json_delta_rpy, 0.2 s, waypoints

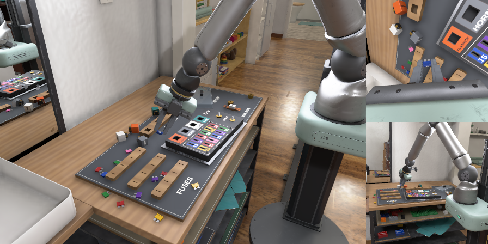R 353 -455 100, 20 -40 -90, -39 81 -44, 17. Base. Camera 948 -71 521, -77 -41 -49, -47 88 0

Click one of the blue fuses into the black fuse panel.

{"arm": {"position": {"x": -14.8, "y": 19.3, "z": 0.0}, "rotation": {"roll": 5.7, "pitch": -5.9, "yaw": -4.3}, "grip": 0.00}, "base": {"forward": -0.1, "left": 0.0, "turn_left": 0.0}}
